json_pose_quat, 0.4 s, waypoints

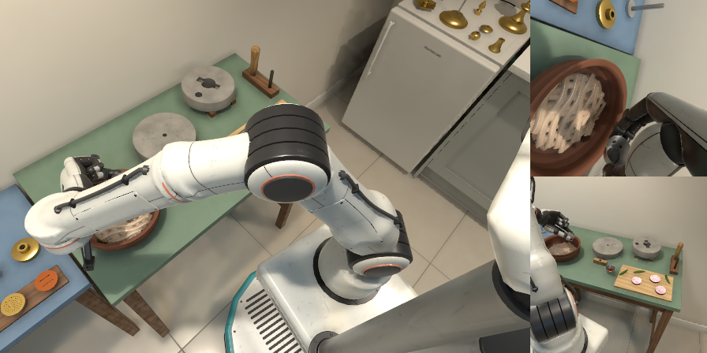R 533 366 118, 30 -77 -56, 78 54 -32, 34, tips 21 36 176, 34 91 178, 9 91 178, -14 59 84, -30 57 76. Base. Camera 8 381 886, 39 -37 -84, -55 -83 11
{"arm": {"position": [0.533, 0.366, 0.118], "rotation": [0.329, 0.344, 0.813, -0.335], "gripper": 0.034, "thumb": [0.021, 0.036, 0.176], "index": [0.034, 0.091, 0.178], "middle": [0.009, 0.091, 0.178], "ring": [-0.014, 0.059, 0.084], "little": [-0.030, 0.057, 0.076]}, "base": [0.000, 0.000, 0.000]}

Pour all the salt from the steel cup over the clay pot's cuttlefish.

{"arm": {"position": [0.533, 0.367, 0.117], "rotation": [0.325, 0.343, 0.816, -0.333], "gripper": 0.019, "thumb": [0.022, 0.042, 0.175], "index": [0.033, 0.087, 0.177], "middle": [0.009, 0.090, 0.177]}}
